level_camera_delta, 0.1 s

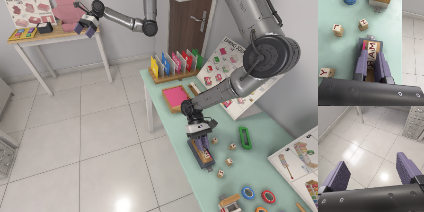R -451 350 925, -47 50 -73, -84 1 55, 94. L 181 589 316, 26 62 -74, -95 0 -32, 17. Base. Camera 1431, -1 73 68, 100 1 0

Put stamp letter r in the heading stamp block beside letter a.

L500500500500500500512 B500500500
